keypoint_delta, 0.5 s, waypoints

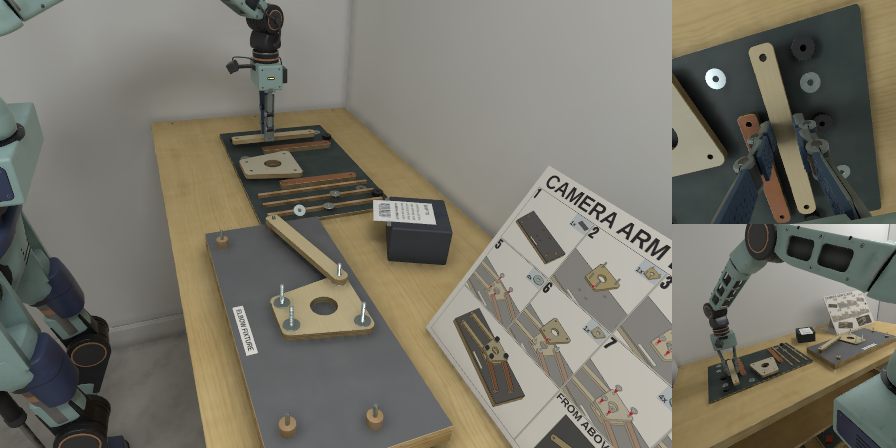R -157 491 1223, 0 100 0, -36 0 93, 24. Base. Camera 541, 3 53 85, 100 -5 0

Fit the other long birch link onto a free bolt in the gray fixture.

R506430438490499507507499494 B500500500
